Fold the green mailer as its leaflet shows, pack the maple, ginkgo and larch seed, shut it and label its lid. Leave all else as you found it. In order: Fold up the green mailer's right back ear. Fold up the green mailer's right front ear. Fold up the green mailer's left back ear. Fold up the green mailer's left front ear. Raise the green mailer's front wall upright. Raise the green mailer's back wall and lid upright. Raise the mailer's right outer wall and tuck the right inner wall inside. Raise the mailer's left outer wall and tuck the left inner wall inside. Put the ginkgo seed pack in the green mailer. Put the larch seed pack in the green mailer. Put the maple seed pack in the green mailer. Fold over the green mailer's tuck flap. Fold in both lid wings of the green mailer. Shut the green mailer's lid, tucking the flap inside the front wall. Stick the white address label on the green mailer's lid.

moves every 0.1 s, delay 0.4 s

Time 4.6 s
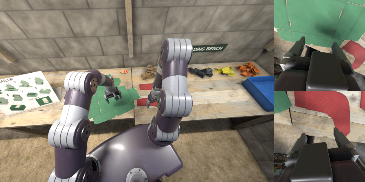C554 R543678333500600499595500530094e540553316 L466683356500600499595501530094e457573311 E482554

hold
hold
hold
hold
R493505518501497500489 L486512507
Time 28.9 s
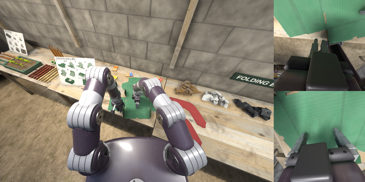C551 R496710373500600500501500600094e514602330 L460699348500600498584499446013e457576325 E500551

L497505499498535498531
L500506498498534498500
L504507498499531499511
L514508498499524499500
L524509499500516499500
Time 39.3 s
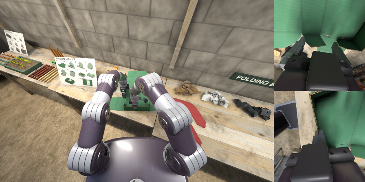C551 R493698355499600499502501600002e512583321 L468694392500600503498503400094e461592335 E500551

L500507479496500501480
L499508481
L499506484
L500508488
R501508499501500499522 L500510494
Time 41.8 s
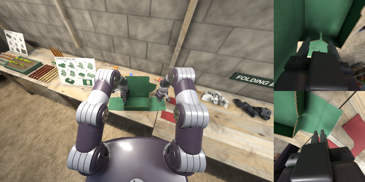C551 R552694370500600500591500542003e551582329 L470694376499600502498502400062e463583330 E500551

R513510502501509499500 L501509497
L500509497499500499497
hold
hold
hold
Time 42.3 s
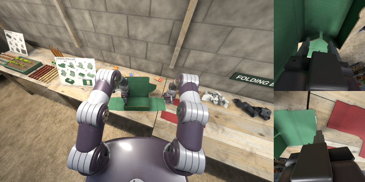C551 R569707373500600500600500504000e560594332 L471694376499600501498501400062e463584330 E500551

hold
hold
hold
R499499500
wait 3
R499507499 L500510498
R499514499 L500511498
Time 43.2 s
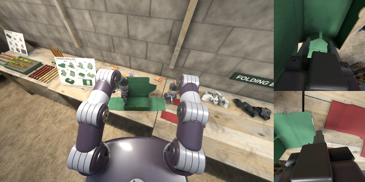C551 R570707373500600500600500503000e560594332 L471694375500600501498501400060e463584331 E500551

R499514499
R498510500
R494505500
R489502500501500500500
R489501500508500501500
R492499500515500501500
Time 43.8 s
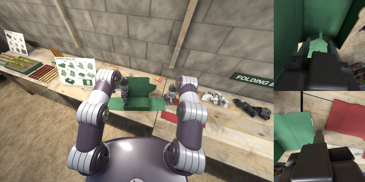C551 R569711373500600500600500503000e560598333 L471694376500600501498501400060e463584331 E500551

R494496500516500504500
R494493499512499507500
R495489499507498512500
R494486499502497516500
R493483500500497519500
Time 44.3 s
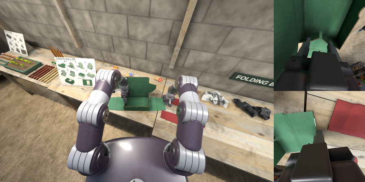C551 R567711373500599514600500503000e559593331 L471694376499600501498501400060e462584331 E500551

R491481500500497520500
R489479500500498519500
R487476500500498518500
R484474500500498515500
R482474500500498511514
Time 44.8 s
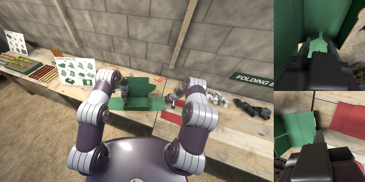C551 R565705373475594522597524506000e567592324 L471694376500600501498501400060e463584331 E500551

R480476501500498507500
R479480501500499504532
R482486502
R484492502500500501535
R484496503
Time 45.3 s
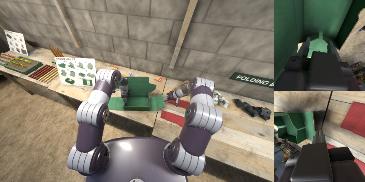C551 R558692373451585521587548509014e570588322 L471694376500600501498501400061e463584331 E500551

R482499503
R488500502
R495500501
hold
hold
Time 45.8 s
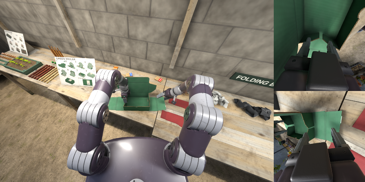C551 R549687374449583521586550510079e565584322 L471694376500600501498501400059e463584331 E500551

R513506499499501496471
R526513498499502492460
R533517498498502490460
R532518497498502489460
R530520498497502488500
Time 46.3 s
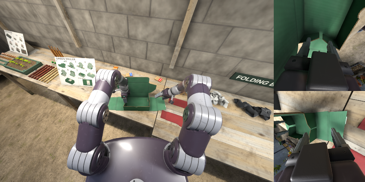C551 R549688374451585520587549509070e565585322 L471694376500600501498501400059e463584331 E500551

R526522498497502488500
R521526499497503487500
R513528499497503487500
R504525500499502492500
R497520500502500497500
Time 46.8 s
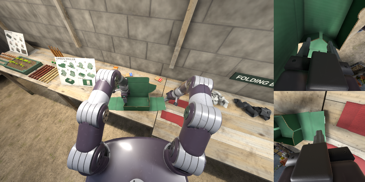C551 R565698373468593518595532504000e568589323 L471694376500600501498501400059e463584331 E500551

R493513500504499502500
R491504501506499507500
R492496501504498509500
R492489500502498509500
R492484500501498509500
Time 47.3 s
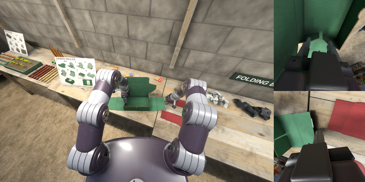C551 R567709373477596519597523503000e567596326 L471694376500600501498501400059e463584331 E500551

R490481500500498510500
R489480501500498509500
R487479501500498507500
R484477501500498507500
R481475501500498507510
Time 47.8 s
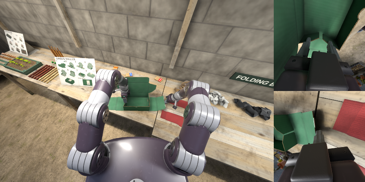C551 R563704373461590522592538507000e570595323 L471694376500600501498501400059e463584331 E500551

R479477501500499506509
R479480501500499504536
R480485501
R483489502500500501540
R486495503500500500534
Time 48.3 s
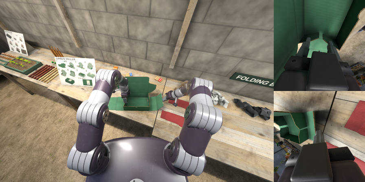C551 R555692373450584521587549509008e568589322 L471694376500600501498501400061e463584331 E500551

R488500503
hold
hold
R499500501
hold
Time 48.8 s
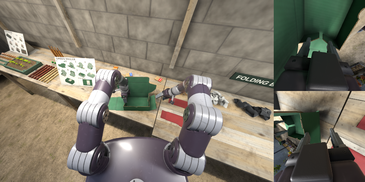C551 R546688374449584520586550510070e564585322 L471694376500600501498501400059e463584331 E500551

R496500501500500500510
R486498502499500500500
R474497503498500500500
R467497503497500500500
R466500501496500500500
R468505500494500500500
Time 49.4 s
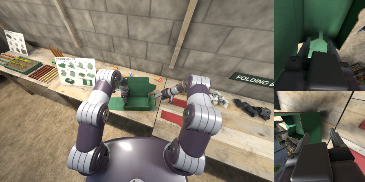C551 R545688375449584520586550510080e562585322 L471694376500600501498501400059e463584331 E500551

R472509499494501500496
R477512499494500499500 L500508498
R482514499494500498488 L499506497
R486514499494501495500 L497506497
R489514498495501491489 L495506498
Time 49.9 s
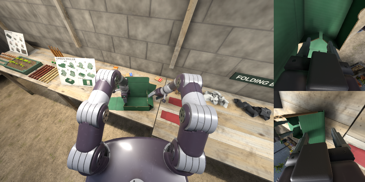C551 R530688375449585513586551506080e553586325 L472694376500600501498501400059e463584331 E500551

R493515497495501485500 L493506498
R497518497495501479492 L491506497
R500522497496500475500 L491507497
R503519499498500475495 L491507497499500500503
R504517499499500478500
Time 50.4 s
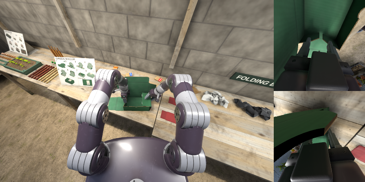C551 R522695374457590505590543500054e545588328 L470694375500600501498501400059e462583330 E500551

R503515500500500483496
R502512500501500488500
R503510500501500492493
R504506500500500495500
R505504499500500495490
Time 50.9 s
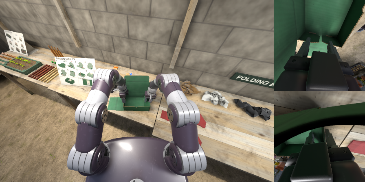C551 R524704374494600500600506499037e533593331 L468694376500600502498502400061e461583330 E500551

R505505499500500496490
R506505499500500496490
R505505499500500496490
R504506499500500497490
R503506498500500497490
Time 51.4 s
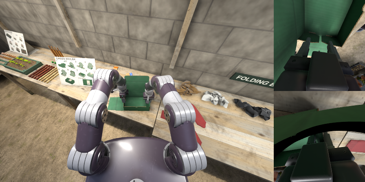C551 R524706374503600500600497498027e531594332 L468694376500600501498501400060e461583331 E500551

R502507498
hold
R501508498
R500511498
R500515498500500498490
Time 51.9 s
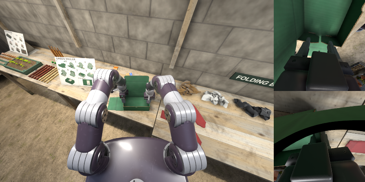C551 R525706375502600501600498499015e531594332 L468694376500600501498501400061e461583331 E500551

R500519498
R501521498499500497494
R501522498
hold
hold
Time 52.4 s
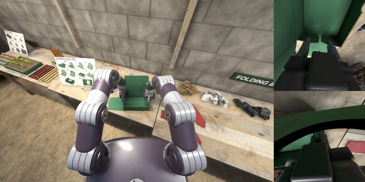C551 R525707376502600501600498499013e531595333 L468694376500600501498501400061e461583332 E500551

hold
hold
hold
R500516497498501497508 L499500500
R499512497 L498493499498498500488
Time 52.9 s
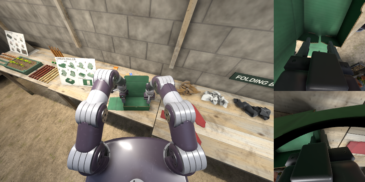C551 R525707376503600502600498499014e531596334 L468694377500600502498502400061e461584332 E500551

R499511497 L490486500499488500500
R499506498499500498505 L481481499500478500493
R500507497 L474488498500473500500
R500509498 L470498499500472500492
R500511497 L469506501500472500500
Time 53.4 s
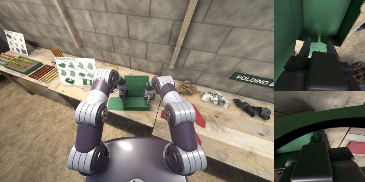C551 R525708374504600501600496498015e531596331 L467692375500600500501500400049e460581329 E500551

R500513497 L469508501500473500493
R500515497 L470511501500473500500
R501516497 L471513501500472500492
L472515501500472500500
R501512497499500497507 L472516500500472500493
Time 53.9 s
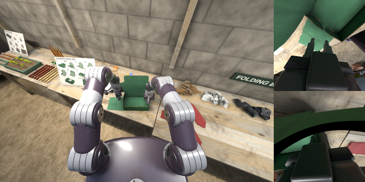C551 R525709375503600501600497498015e531597333 L453689375500600500547500412027e451580330 E500551

R501510497499500497506 L472517500500472500500
L473519500500473500495
L473519501500472500500
L474518501500473500495
L478515501500478501500
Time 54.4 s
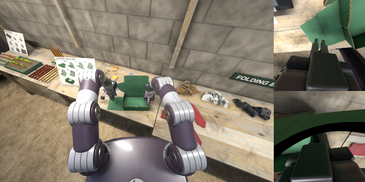C551 R525711375503600501600497498015e531598333 L439697375500600500584500446012e442586332 E500551

L484511500500484501500
L492506500501491500500
L497502500501497500500
hold
hold
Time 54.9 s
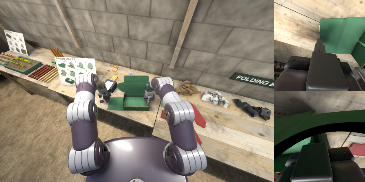C551 R525711375503600501600497498014e531598333 L426706376500600499599500488000e435594334 E500551

hold
hold
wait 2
L501499499
hold
L501500500
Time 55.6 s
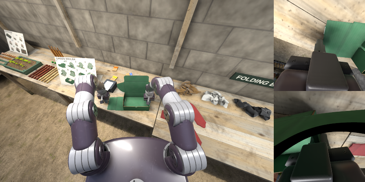C551 R525711375503600501600497498014e531598333 L424707376500600500600500493000e434594334 E500551

hold
R501510497 L499504500
R501511497 L497510499500499500500
L496514498
L499512499
L503508500
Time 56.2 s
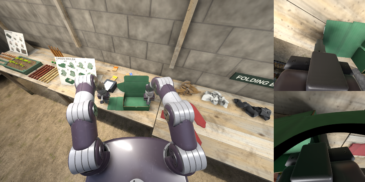C551 R525711375503600501600497498014e531598333 L425707376500600500600500493000e434595334 E500551

L509503500
L511502500504500500500
L509500500511500499500
L506497500515500497500
L506494499514501495500
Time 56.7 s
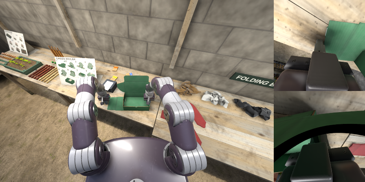C551 R525711375503600501600497498014e532599333 L425712375500600501600500494000e434598335 E500551

L506491499509501491500
L507489498504502486500
L508486499501503481500
L510483499500503479500
L512481499499503480500
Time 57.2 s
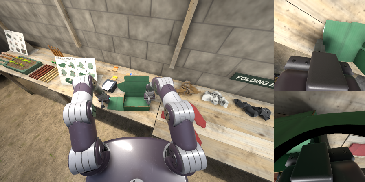C551 R526711375502600501600498498014e532599333 L427709375506598521600496494000e432592330 E500551

L514480499499503482500
L518478499499503484500
L521477499499503486500
L523477499500502490510
L523479500500501494509
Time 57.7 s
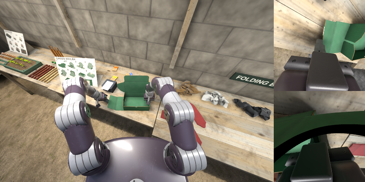C551 R525711375502600501600498498014e532599333 L430700375537590521593464490000e424592326 E500551

L522483500500501496536
L519488501
L516494502500501499540
L514498503500501500534
L511501502
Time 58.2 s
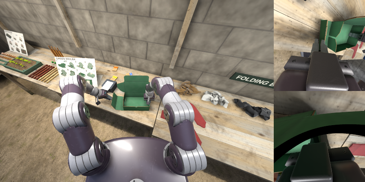C551 R525711375502600501600498498014e531599333 L440689375551584520586451488026e426586324 E500551

hold
hold
hold
L514497503498499500506
L527494505497499499510
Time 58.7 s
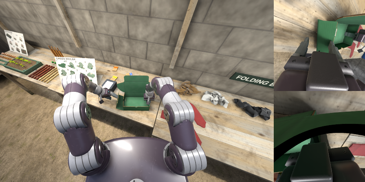C551 R525711375502600501600498498014e531599333 L446688376551584519586450487070e429585325 E500551

L535495504496499499500
L533499501496499500500
L529505499495500500500
L526510499494500500496
L522514499494500501500
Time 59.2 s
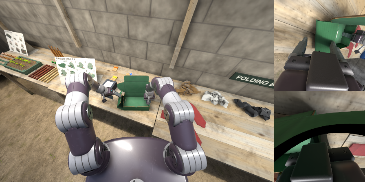C551 R525711375502600501600498498014e531599333 L455687377552584516585449490080e435584326 E500551

L518516499494500502488
L514515499494500505500
L511514499495499509490
L507515498495499515500
L502518498496499521492
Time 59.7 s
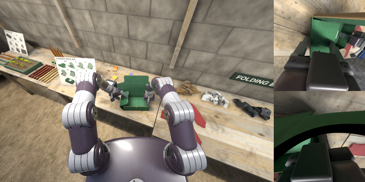C551 R525711375502600501600498498014e531599333 L468692376550586507586450495064e443587330 E500551

L497518499497500524500
L495518500498500524495
L495517500499500520500
L497516501500500517496
L498513500501500512500
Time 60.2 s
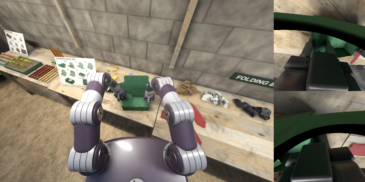C551 R525711375502600501600498498014e531599333 L470699376524597500597476499046e454589332 E500551

L497510500501500508493
L496506500500499505500
L495505500500499505490
L494505500499500504490
L494506500499499504490
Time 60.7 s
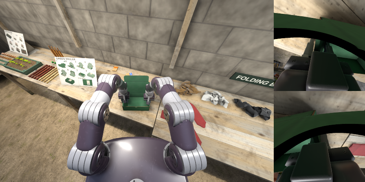C551 R525711375502600501600498498014e531599333 L469706376498600501600502499032e463594334 E500551

L494506500499499504490
L494506500499499504490
L495507500499499504490
L495507500499499504490
L496508500499499505490
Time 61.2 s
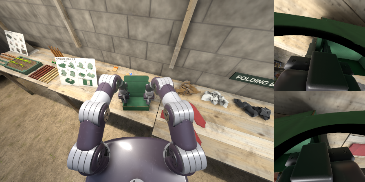C551 R525711376502600501600498498014e531599334 L468706377499600501600502499023e462594334 E500551

L497509499
L499512499
L499515499
L499518499
L499521499499499503490
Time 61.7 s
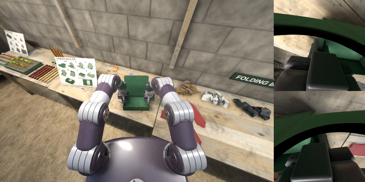C551 R525711376502600501600498498014e531599334 L467706377498600501600502499016e462594334 E500551

L499520499
L500520499498499503494
hold
hold
hold
